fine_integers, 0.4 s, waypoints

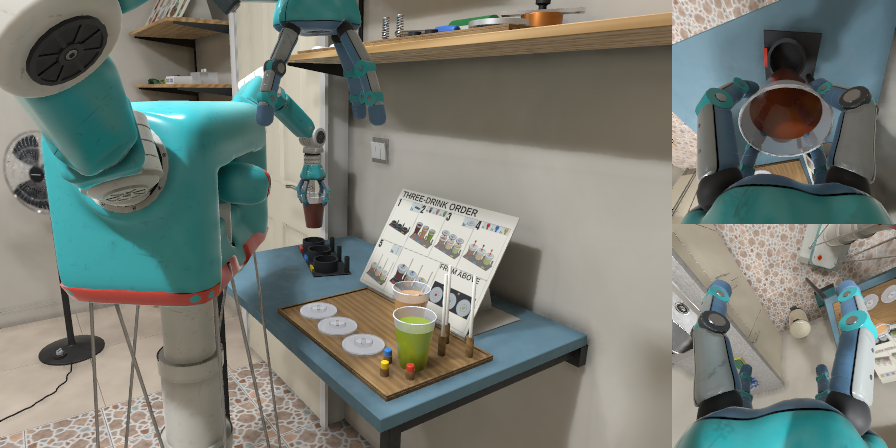R 301 -348 527, 0 0 -100, 54 84 0, 126, tips 0 -73 123, 72 0 123, 0 72 123, -72 0 123. L 130 796 185, 1 0 -100, 40 92 0, 72, tips 0 46 123, 42 0 123, 0 -39 123, -42 0 123. Base. Camera 373 -875 549, -10 96 -25, 99 10 0
30131,-34792,52696,8812,30110,-26,12610,0,-7256,12322,7238,0,12328,0,7239,12327,-7240,0,12327,12990,79584,18461,6401,30664,1,7215,0,4616,12325,4229,0,12284,0,-3939,12261,-4224,0,12294,0,0,0

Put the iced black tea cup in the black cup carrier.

30154,-34835,52679,8814,30114,-34,12610,0,-7253,12323,7235,0,12329,0,7235,12329,-7235,0,12329,12205,81492,15464,6632,30626,140,5754,0,3643,12273,2131,-300,11788,0,-2099,11788,-2124,-300,11794,-4,2,-2
